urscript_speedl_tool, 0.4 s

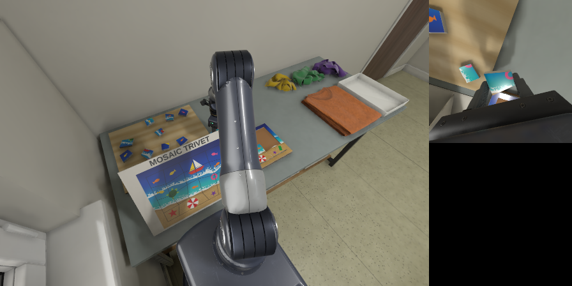R 12 726 633, 0 100 0, 39 0 92, 55. Base. Head -29 53. Camera 1590, 0 80 60, 100 0 0

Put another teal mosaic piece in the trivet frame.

speedl(in_tool([-0.276, 0.049, -0.006, 0.00, 0.01, 0.76]), a=5)
rq_move(142)
set_base([0.000, 0.000, 0.000])
set_head([0.00, 0.00])
